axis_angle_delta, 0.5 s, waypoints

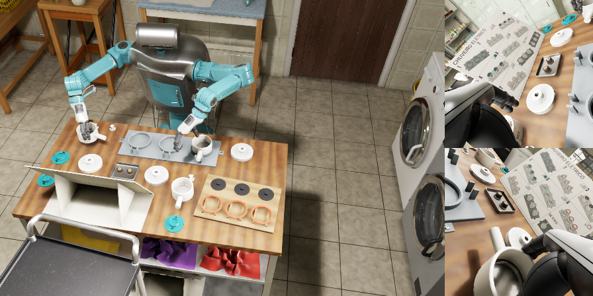R 683 -140 76, 0 0 -100, 80 60 0, 86, tips 15 -2 125, 21 100 125, 4 98 125. L 641 354 153, 0 0 -100, -90 44 0, 96, tips 16 12 123, 21 -106 124, 4 -106 125. Base. Camera 1770 939 1418, -65 -24 -72, -37 93 2

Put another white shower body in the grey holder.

right position: -3.6 9.9 0.9; rotation: 0.00 -0.01 -1.00 35.5; gripper: 7.1; thumb: 0.1 2.8 0.1; index: -0.1 -1.9 0.3; middle: 0.0 -0.8 0.0
left position: 0.0 0.0 0.0; thumb: 0.0 0.0 0.0; index: 0.0 0.0 0.0; middle: 0.0 0.0 0.0
base: 0.0 0.0 0.0
